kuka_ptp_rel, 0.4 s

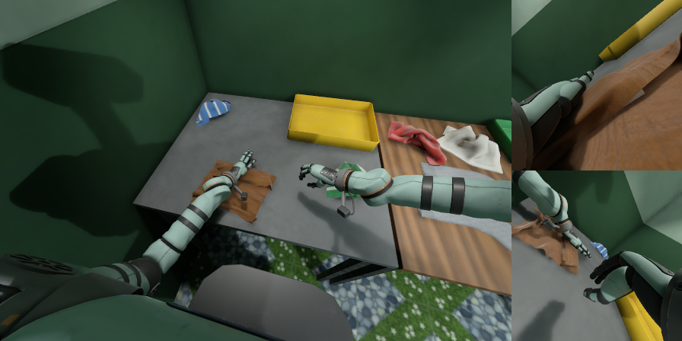R joints 75 56 -97 108 -4 -13 90, 468 -47 872, 19 32 -93, 46 80 38, 19, tips 12 24 104, 18 55 106, 4 55 105. L joints 10 15 -15 92 8 -33 37, 531 177 756, 43 -19 -88, -90 0 -44, 25, tips 47 -87 62, 22 -121 81, 4 -129 86. Torso joints 264. Base. Head 14 49. Camera 121 19 1382, 56 16 -81, 25 -97 -3

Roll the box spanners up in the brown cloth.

R: PTP_REL {A1 0.08, A2 -0.11, A3 -0.05, A4 -0.23, A5 0.04, A6 0.16, A7 0.00}
R: GRIP(18.9)
L: PTP_REL {A1 -1.66, A2 -0.05, A3 -0.09, A4 1.00, A5 -0.60, A6 0.62, A7 -0.21}
L: GRIP(24.9)
